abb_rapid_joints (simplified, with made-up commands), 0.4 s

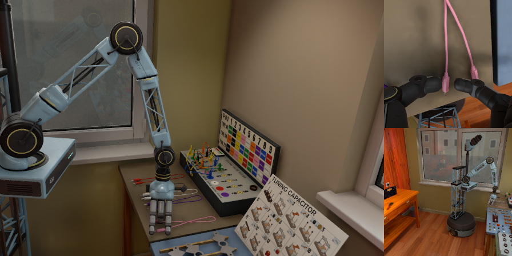R joints -25 42 -16 125 4 16 96, 562 51 778, 0 -17 -99, 5 -98 17, 18, tips 0 -22 158, 30 124 157, 0 20 160, -30 122 159. Torso joints 501. Base. Camera 609 -1118 1631, 4 93 -35, 100 -2 8
MoveAbsJ [-24.5,42.4,-15.7,125.2,3.5,15.9,96.2], v10, fine, tool0;
g_MoveTo 18.4;
Set_thumb [0.0,-22.0,158.2];
Set_index [30.3,124.4,157.3];
Set_middle [0.0,19.7,160.2];
Set_ring [-30.3,122.5,159.0];
Set_torso [500.9];
Set_base [0.0,0.0,0.0];

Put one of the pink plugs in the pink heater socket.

MoveAbsJ [-24.6,44.2,-15.6,124.8,4.0,14.4,96.5], v40, fine, tool0;
g_MoveTo 16.8;
Set_thumb [0.0,-20.7,157.7];
Set_index [30.3,125.8,156.4];
Set_middle [0.0,19.0,160.2];
Set_ring [-30.3,125.5,156.5];
